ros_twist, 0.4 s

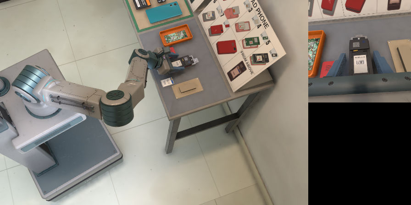R 634 -123 41, 78 -17 -60, -21 -98 0, 60. Base. Camera 158 -659 1397, 20 30 -93, 85 -52 1

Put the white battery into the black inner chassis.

twist: {linear: {x: -0.004, y: -0.003, z: 0.038}, angular: {x: 0.00, y: 0.00, z: 0.00}}
gripper: {position: 0.060}
cmd_vel: {linear: {x: 0.000, y: 0.000}, angular: {z: 0.000}}
